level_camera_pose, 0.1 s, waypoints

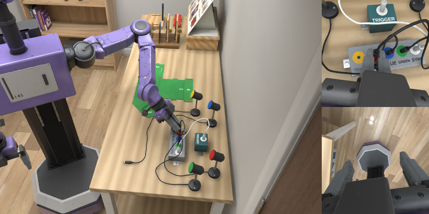R -478 765 494, 0 100 0, -91 0 -42, 94. L 73 937 831, 62 74 -26, -39 0 -92, 10. Base. Camera 1013, 0 70 71, 100 0 0
R381691374500600500409500458094 L518734458562574474461500408010 B500500500

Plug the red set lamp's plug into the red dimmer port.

L519734459548574453430500429000
